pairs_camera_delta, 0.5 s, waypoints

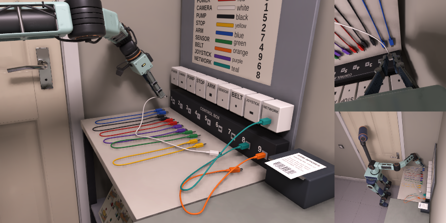R -34 -79 1178, 49 71 51, -44 -30 85, 16. Base. Camera 405, 1 -94 -33

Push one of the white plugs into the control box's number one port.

position x=+24 y=+23 z=+29 rotation rx=+0.2 ry=-0.1 rz=-0.1 grip=-16
